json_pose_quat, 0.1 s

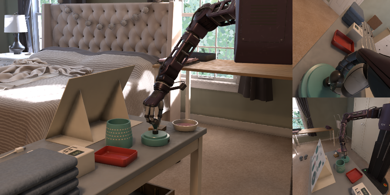R 447 -223 90, 1 0 -100, 37 93 1, 25, tips 13 19 104, 20 56 105, 5 56 104, -8 36 47, -18 35 43. Base. Camera -31 1165 516, 34 -91 -22, -94 -35 -1
{"arm": {"position": [0.447, -0.223, 0.090], "rotation": [0.002, 0.186, 0.983, 0.003], "gripper": 0.025, "thumb": [0.013, 0.019, 0.104], "index": [0.020, 0.056, 0.105], "middle": [0.005, 0.056, 0.104], "ring": [-0.008, 0.036, 0.047], "little": [-0.018, 0.035, 0.043]}, "base": [0.000, 0.000, 0.000]}

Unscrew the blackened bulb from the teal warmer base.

{"arm": {"position": [0.446, -0.222, 0.088], "rotation": [-0.002, -0.066, 0.998, 0.002], "gripper": 0.010, "thumb": [0.015, 0.037, 0.100], "index": [0.018, 0.048, 0.103], "middle": [0.005, 0.051, 0.103]}}
